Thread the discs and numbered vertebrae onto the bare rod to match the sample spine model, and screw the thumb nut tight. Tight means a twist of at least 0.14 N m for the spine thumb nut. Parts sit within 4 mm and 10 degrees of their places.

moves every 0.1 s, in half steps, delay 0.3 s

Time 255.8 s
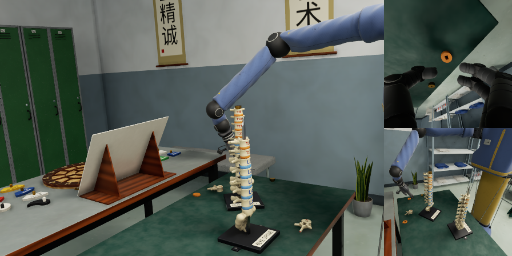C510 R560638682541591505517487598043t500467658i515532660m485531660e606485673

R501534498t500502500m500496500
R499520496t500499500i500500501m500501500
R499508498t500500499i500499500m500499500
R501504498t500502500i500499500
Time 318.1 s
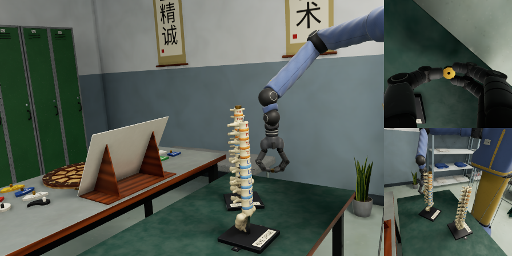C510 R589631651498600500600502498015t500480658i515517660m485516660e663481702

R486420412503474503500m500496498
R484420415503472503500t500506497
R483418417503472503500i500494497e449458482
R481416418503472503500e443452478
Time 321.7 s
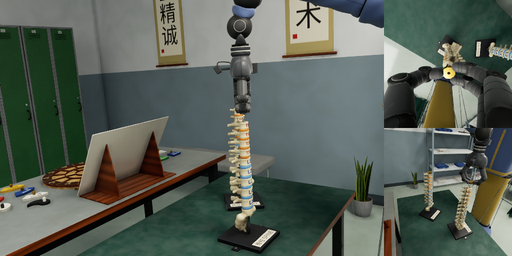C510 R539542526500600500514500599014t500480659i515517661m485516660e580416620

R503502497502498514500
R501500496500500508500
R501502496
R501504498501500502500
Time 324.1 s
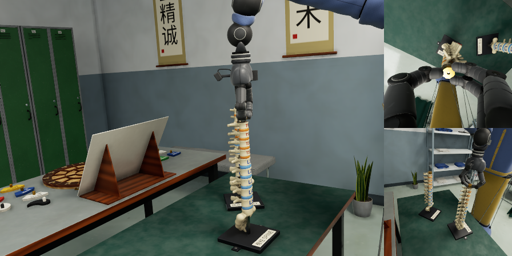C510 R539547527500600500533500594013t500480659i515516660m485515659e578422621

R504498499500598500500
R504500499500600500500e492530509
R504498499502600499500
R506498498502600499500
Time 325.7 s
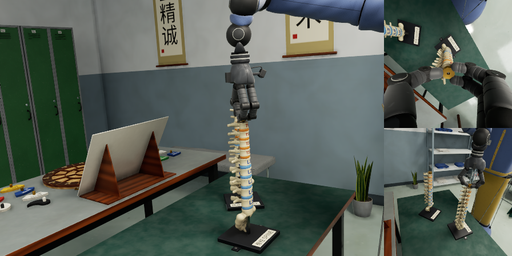C510 R539547527501600499504499400013t500480659i515515660m485515659e575436626

R505498494500598500500
R503498495500596500500e503486495
R503498495500592500500e505480494
R502496493501584502500e507466489
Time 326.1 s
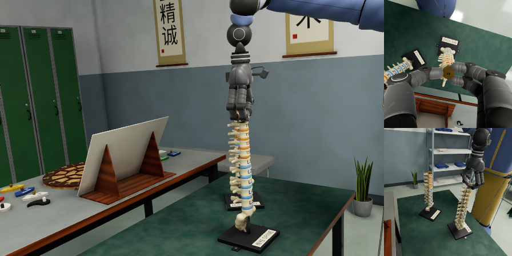C510 R539547527500600500440500420013t500480659i515515660m485515659e575436626

R502498493500574500500e511446482
R503498495500550500500e511448482
R501498496500522500500
R501498496
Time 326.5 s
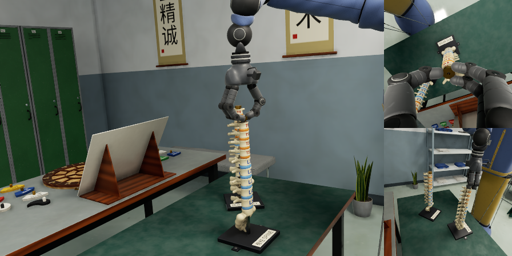C510 R539547527500600500405500469013t500480659i515516660m485515659e577427623

hold
Rt500508496i500494497m500495498
Rt500503498i500497498m500498499
R501498496501496502500t500499500i500501500m500501500
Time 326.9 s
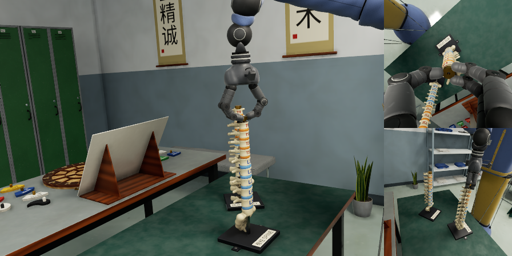C510 R539547527500600499402500479013t500480659i515516660m485515659e578424622

R501498496500488500500t500498500i500502500m500502500
R501498496500476500500t500497500i500503500m500503500
R501498496500456500500t500496500i500504500m500504500e504484493
R501498496502434501500t500495500i500507500m500507500
R501498498502416501500m500508501
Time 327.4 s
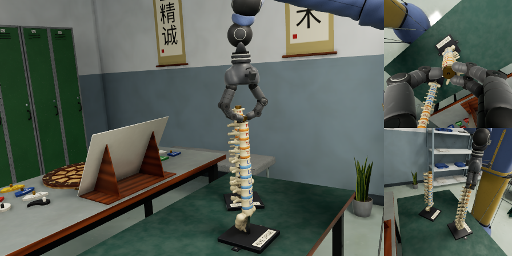C510 R539547527500600499404500474017t500478659i515518660m485517659e578424622

R503498497500406500500t500499500m500505501e506478492
R501498498499402498500
R499496498500400500500e509472487
R501498498500400500500
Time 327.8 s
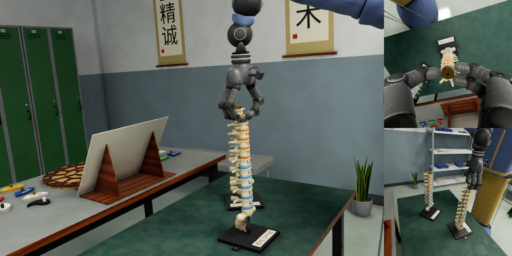C510 R539548527500600500428500430029t500473659i515524660m485524660e579418619

R501498498500400500500e508472485
R501496498500400500500
R501498498500400500500e509470483
R501498498501400502500
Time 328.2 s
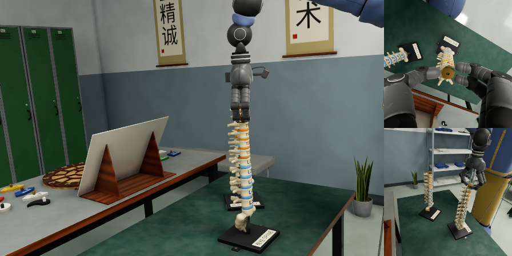C510 R539548527500600500492500400029t500473659i515525660m485525660e581412616

R501498498501400502500
R499496498500398500500e508470479
R499498498500398500500
R501496496500396500500
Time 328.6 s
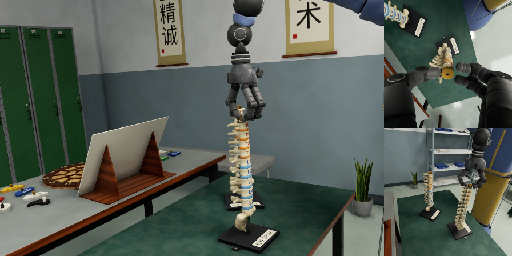C510 R539548527500600500561500421029t500473659i515525660m485525660e583406612

R503498495500396500500e510470472
R501496498501396502500
R501496498501396502500
R501498498500396500500e510472470
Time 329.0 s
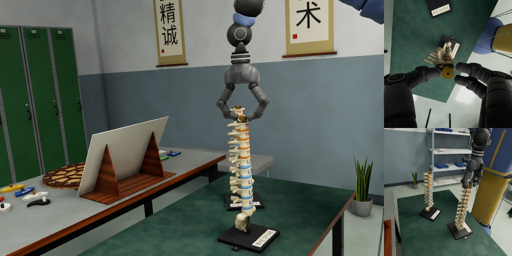C510 R539548527500600499599499483029t500473659i515525660m485525660e585399606

R501498498502396499500
R499498498500396500500
R501498498500394500500e511474469
R501496498500394500500
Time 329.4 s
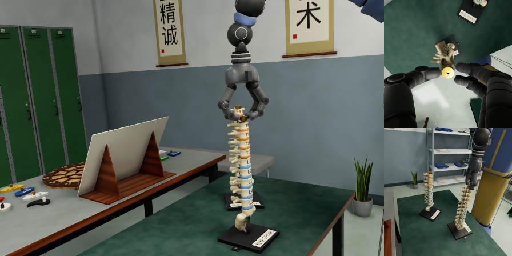C510 R539548527500600500583500555029t500473659i515525660m485525660e588391599

R501496498501396502500
R501498496500396500500e512476463
R501498498500396500500
R501496496500396500500
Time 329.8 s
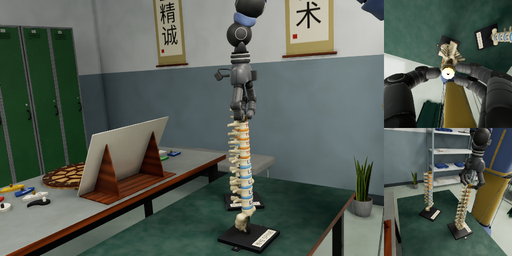C510 R539547527500600500522500598029t500473659i515525660m485525660e591385592

R501498498500396500500e512478457
R501498498500398500500
R501498498500408500500e500498494
R501498498500426500500e495508510
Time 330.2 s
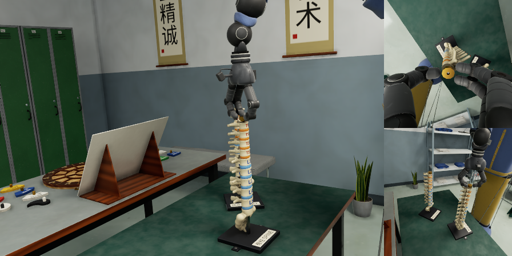C510 R539547527500600500449500586029t500473659i515525660m485525660e594380583

R500498500500456500500
hold
hold
R503498495
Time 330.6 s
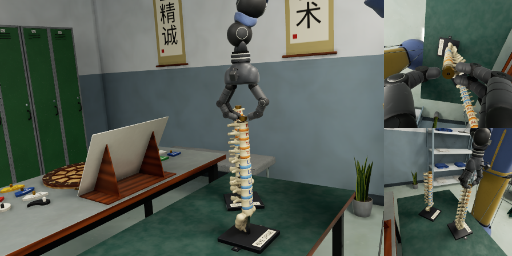C510 R539548527500600499409501542029t500473659i515525660m485525660e594379581

hold
hold
R503500497t500507500i500495500m500495500
R504502499500504500500
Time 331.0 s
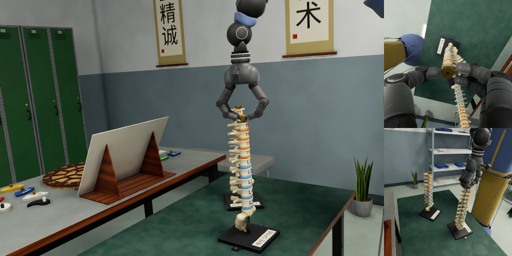C510 R539547527500600500408500539029t500473659i515525660m485525660e595379581

R504500499500506500500i500495500m500495500
R501498498500508500500t500499500i500495500m500495500
R501498498500510500500i500495500m500495500
R501500498500514500500i500495500m500495500
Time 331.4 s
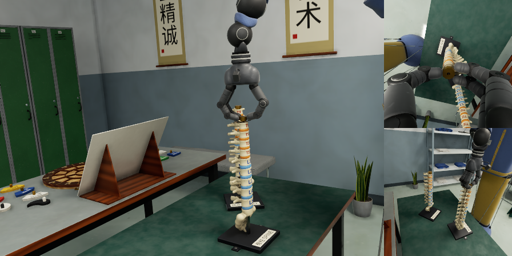C510 R540548527500600499409501541019t500479659i515520660m485521660e594379582

R501500498500522500500t500500499i500499499m500499499
R501498498502532499500t500504498i500498498m500498498e482526537
R503498497502552499500t500507496i500496497m500496497e474540558
R503500497500572500500t500508496i500494497m500494497
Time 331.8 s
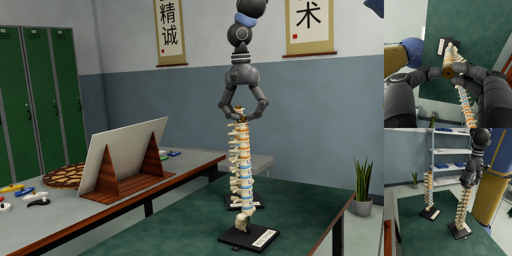C510 R539548527500600499414501551017t500477659i515516660m485517661e594380583

R501500498500588500500
R501498498500598500500t500507497i500493497m500493497
R504498499500602500500t500508497m500494498e485532534
R504498499500604500500
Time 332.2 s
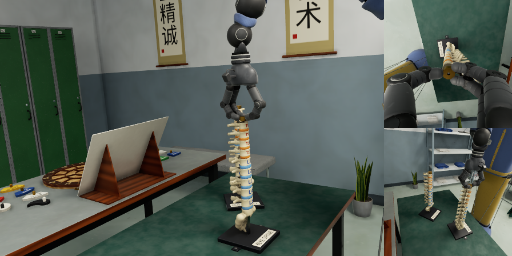C510 R539548527501600499447501585014t500479658i515516659m485516659e589387594

R503498497502604499500i500494498
R504498499502604499500e486536529
R504498499500604500500
R506500498501604502500e486534529
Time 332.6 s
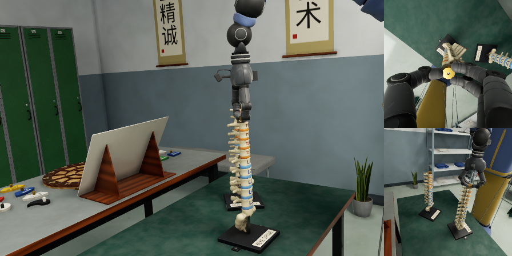C510 R539548527501600500519500598013t500479658i515515659m485515659e587393602

R506500498500604500500
R506500498502604499500
R506500498502604499500e489534524
R505500496500604500500
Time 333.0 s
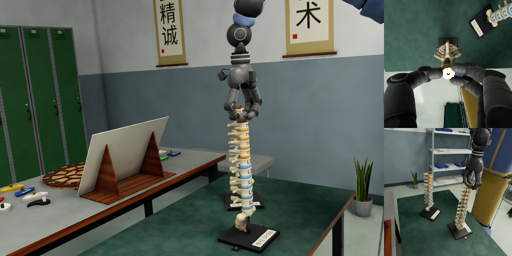C510 R539548527501600499581500559013t500479658i515515660m485515659e584400608

R505500496500604500500
R505500496500604500500e487536521
R505500496502604499500
R507500496502604499500
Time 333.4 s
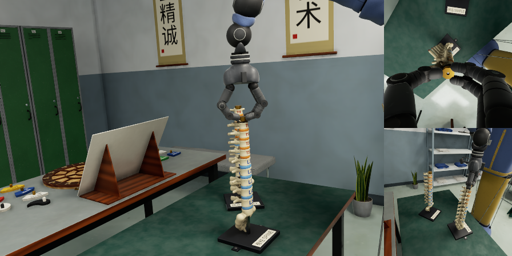C510 R539548527501600499599499487013t500479658i515514660m485515659e582408614

R505500496502604499500e489536518
R505500496500600500500
R507500496501596502500e491530513
R505500496501592502500e495514504
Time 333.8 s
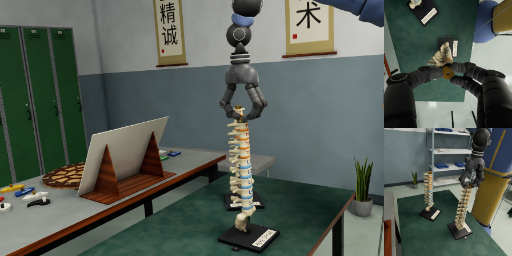C510 R539548527501600500563499422013t500479658i515514660m485515659e580414617

R505500494502594499500e494512502
R505500494500596500500
R505500494500598500500e492532515
R505500496500600500500
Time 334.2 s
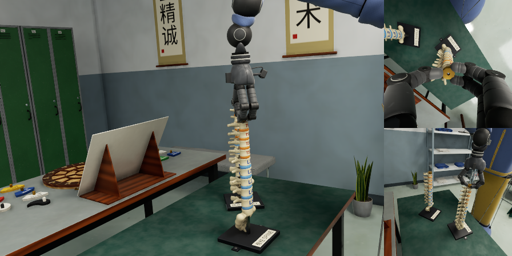C510 R539548527500600500499500400013t500479658i515514660m485515660e579417619

R505500494500600500500e493530511
R505500494500598500500
R505500494502596499500
R503500495502586499500e492526507
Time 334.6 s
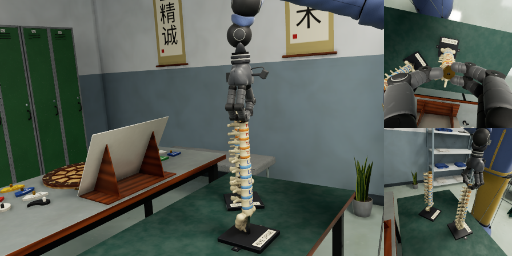C510 R539548527501600499433500425013t500480658i515515660m485516660e578424622

R503500495501570502500
R503500495501540502500
R503500497500514500500
hold
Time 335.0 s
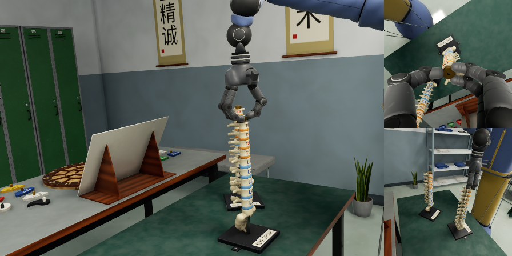C510 R539548527500600500403500478013t500480658i515515660m485516660e576428623

hold
R501498496t500504498i500496498m500497498
R499496496500494500500t500500499i500499500m500499500
R499496496500486500500t500499500i500501500m500501500
R501496496501474502500t500498500i500503500m500503500
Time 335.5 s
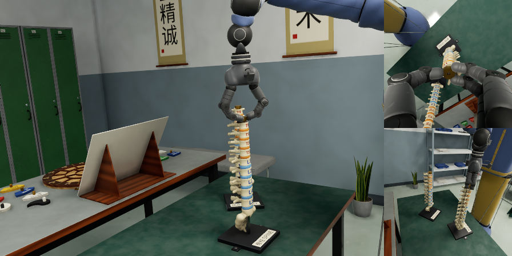C510 R539548527500600500401500484013t500480658i515515660m485516660e576429624

R501498496501454502500t500497500i500504500m500505500e503486495
R501498496500432500500t500494501i500508500m500508500
R501498498500414500500t500494501m500508500
R501498498500404500500t500497500m500504500e508474491
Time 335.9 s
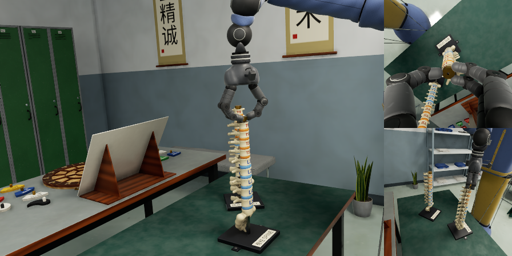C510 R539547527500600500404500471018t500477659i515518660m485518660e577427623

R501496498500398500500t500501499
R501496498502396499500
R501498498502396499500e506472486
R501498496500398500500
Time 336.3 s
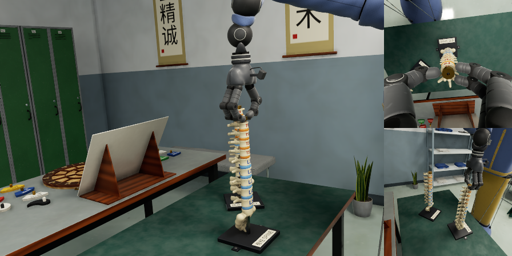C510 R539548527500600499440499420030t500472659i515524660m485525660e578422621

R501498498500398500500e509470487
R501498498500398500500
R501498498500398500500e508470485
R501496496500398500500
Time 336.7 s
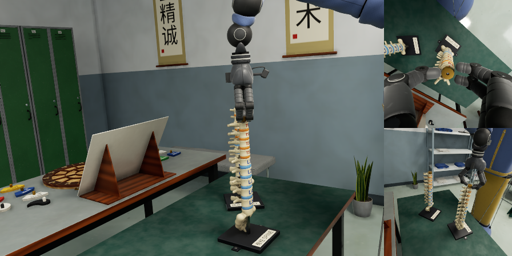C510 R539547527500600500510500401029t500474658i515525660m485525660e580415618

R501496498500396500500
R499498498501396502500e509470483
R499498498501398502500
R501496496500398500500e510468478
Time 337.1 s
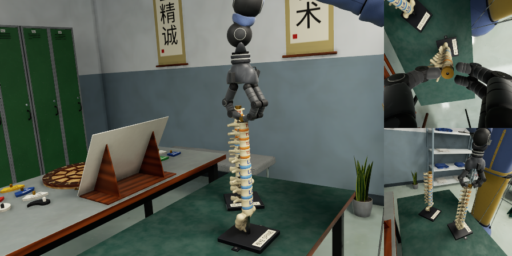C510 R539547527500600500575500434029t500474658i515525660m485525660e581409614

R501498498500398500500
R501498498500398500500e511470476
R501498498500398500500
R501496498500396500500
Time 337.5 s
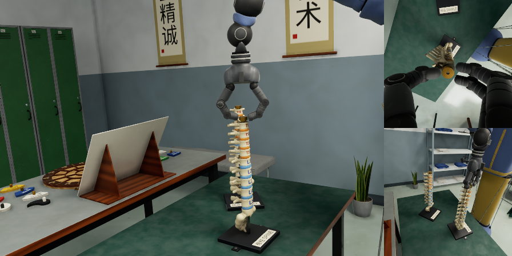C510 R539547527500600500600500503029t500474658i515525660m485525660e584402609

R501496498500396500500e511472474
R501498498501398502500
R501498496501398502500e511470467
R501498498500398500500
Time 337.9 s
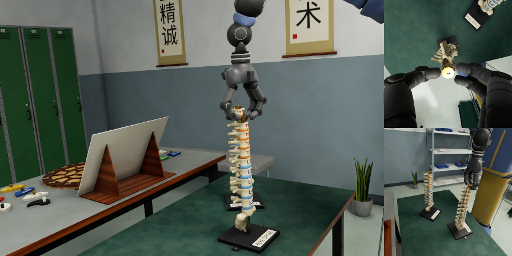C510 R539547527500600500571500570029t500474658i515525660m485525660e586395603

R501496498500396500500
R501498498500398500500e510474465
R501498498500398500500
R501496496500398500500
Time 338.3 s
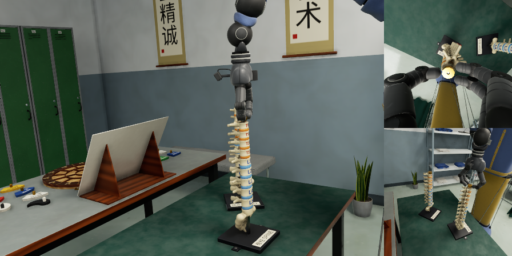C510 R539548527500600500505500600029t500474658i515525660m485525660e589389597

R501498498500398500500
R501496498501408502500e511478461
R501498498501424502500
R501496498500452500500
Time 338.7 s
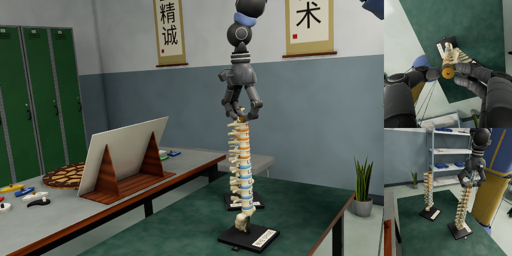C510 R539547527500600499436501577029t500474658i515525660m485525660e592383589

R501498498500480500500
hold
hold
R501500498502504499500t500502500i500498499m500499500
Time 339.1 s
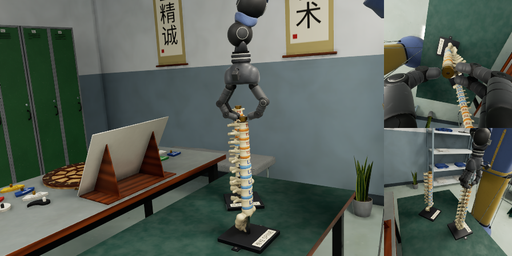C510 R539547527500600499408500540029t500474658i515525660m485525660e594380584

R503500497501504498500t500505500i500495499m500495500
R505500494499506498500i500495500
R503500497500508500500t500504500i500495500m500495500
R501500498500510500500t500498500i500496500m500495500
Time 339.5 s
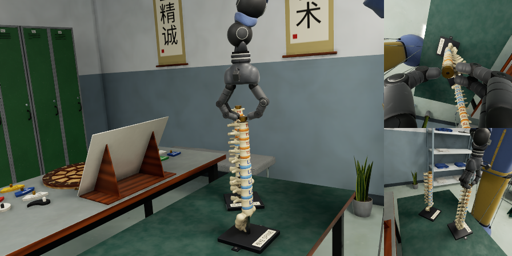C510 R539548527500600500409500541027t500475658i515524660m485525660e593380584

R501498498500514500500i500495500m500495500
R501498498500522500500t500497500i500495500m500495500
R501498498500532500500i500495500m500501500
R501498498500552500500t500504499i500499499m500498499e491516517
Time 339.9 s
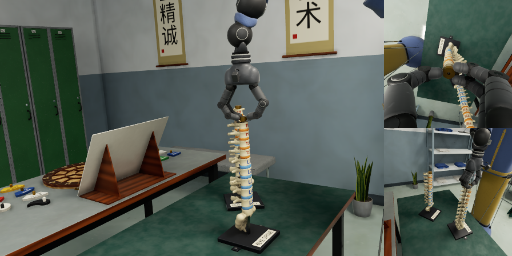C510 R539548527501600500411501546019t500477658i515518660m485519660e593381585

R503498497500572500500t500507498i500497498m500496498
R504498499502588499500t500509496i500496497m500493497
R504498499500598500500i500495497
R504498499501604502500t500508497i500493497m500492497e485532538
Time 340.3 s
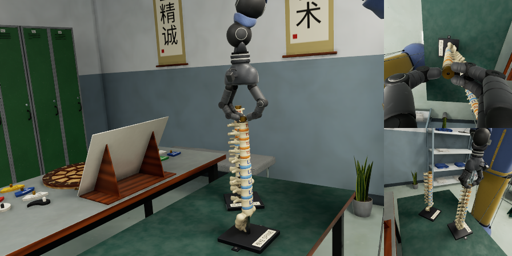C510 R539548527501600499429501570017t500477658i515515660m485517660e592383589

R504498499501606502500
R506498498502604499500e485532532
R506498498500604500500
R505498496500604500500e485534532
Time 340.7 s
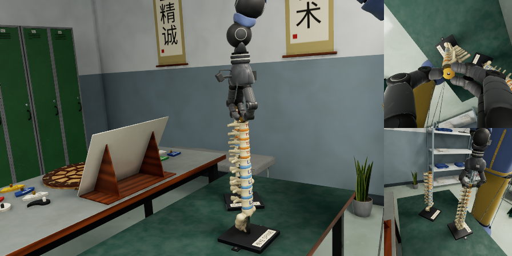C510 R539548527500600500492501600014t500479658i515515659m485516660e589389597

R506500498500604500500
R506500498502604499500e485536527
R505500496502604499500
R505500496502606499500e485536526
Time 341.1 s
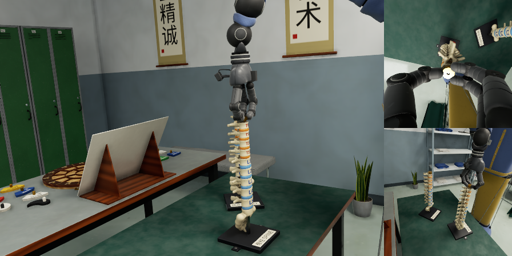C510 R539548527501600499562500578013t500479658i515514660m485515660e586396604

R505500496500604500500
R505500496500604500500e486536523
R505500496502604499500
R505498496502604499500
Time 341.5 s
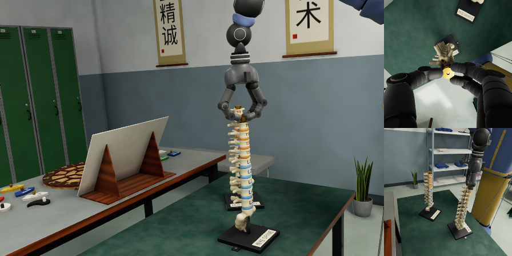C510 R539548527501600500599499514013t500479658i515514659m485515660e583403610

R505500494500604500500e487538521
R505500494501606502500
R505500494502604501500
R505500494502604499500e488536516
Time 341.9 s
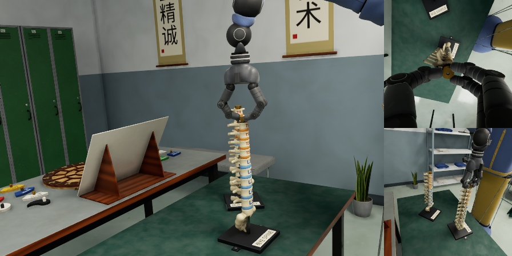C510 R539548527501600499582499443013t500478658i515514659m485515660e581410615

R505500494500604500500
R505500494500602500500e493532517
R505500496500600500500
R505500496500600500500
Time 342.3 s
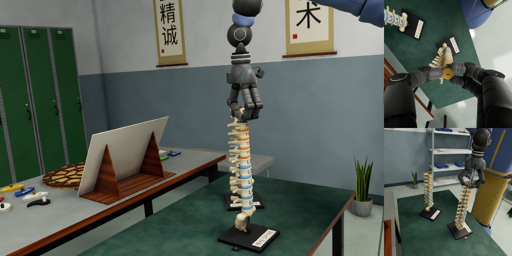C510 R539548527501600500521500402013t500479658i515514659m485515660e579417618

R503500497502600499500e490536514
R503500495502600499500e490530509
R503500495502600499500
R503500497500594500500e495528512
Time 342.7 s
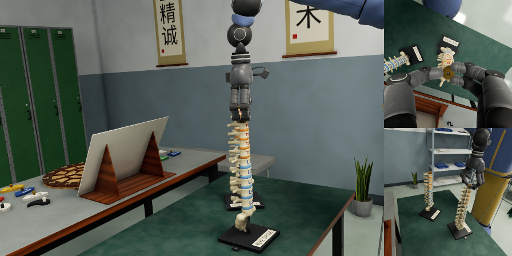C510 R539548527500600499450500413013t500479658i515514659m485516660e578423622

R503500497501582502500e499506504
R503500497501562502500e506476492
R503498497500532500500
R503498497500510500500
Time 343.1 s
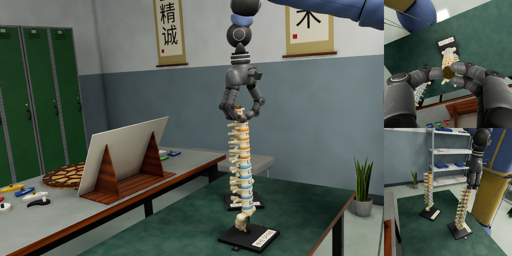C510 R539548527501600499406501465013t500479658i515514659m485516660e577427623

hold
hold
R501498498500496500500t500505498i500497499m500495498
R499496498501494502500t500501500i500499500m500499500
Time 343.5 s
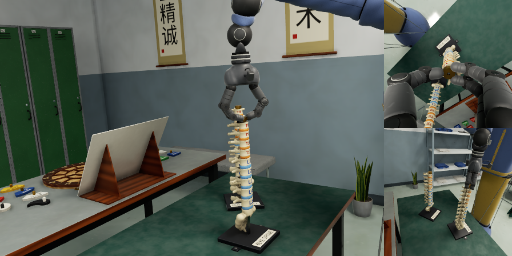C510 R539548527500600500401500486013t500480658i515514660m485516660e578424622

R499496498501486502500t500499500i500501500m500501500
R501498498500474500500t500498500i500502500m500503500
R501498496500452500500t500496499i500503499m500504499e502488493
R501498496500432500500t500494500i500508499m500508499
